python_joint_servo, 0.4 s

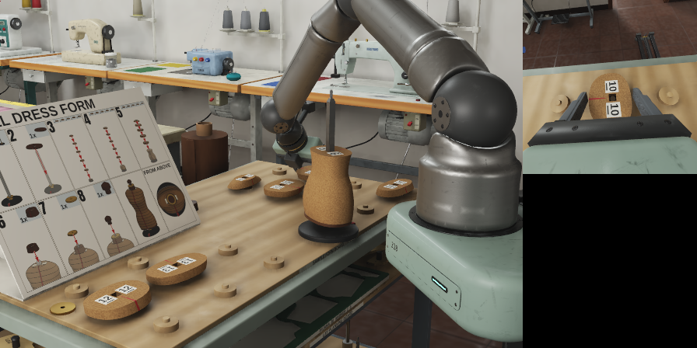R joints 87 60 14 85 -87 48 -52, 49 -673 34, -54 -46 -71, -65 76 0, 84. Torso joints 571. Base. Camera 580 881 492, -24 -93 -27, -97 25 -1
arm.servo_j([1.513, 1.049, 0.246, 1.488, -1.515, 0.845, -0.904])
arm.gripper.move(0.084)
torso.move(0.571)
base.move(0.000, 0.000, 0.000)

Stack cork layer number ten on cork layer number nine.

arm.servo_j([1.515, 1.054, 0.248, 1.486, -1.519, 0.846, -0.901])
arm.gripper.move(0.067)
